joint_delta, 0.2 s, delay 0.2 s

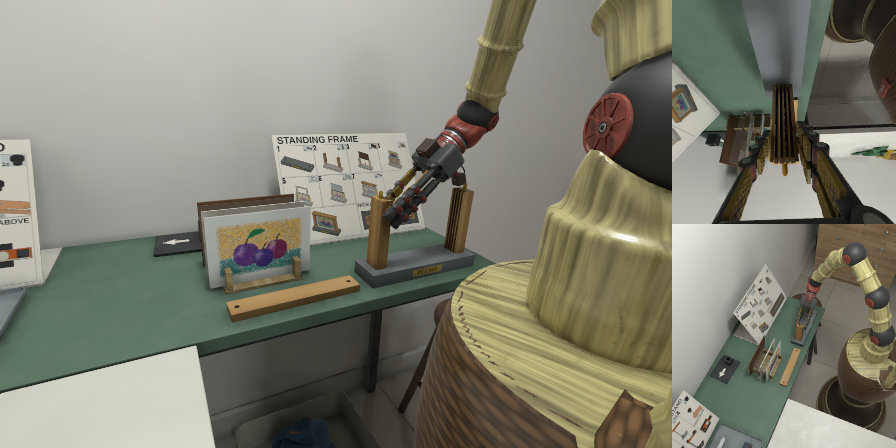R joints 47 26 16 112 48 61 -155, 441 -175 931, 25 68 -69, -94 34 -1, 39. Torso joints 211. Base. Camera 16 414 1163, 66 -67 -35, -71 -71 3

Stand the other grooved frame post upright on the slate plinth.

R498499501501499495501517 B500500500
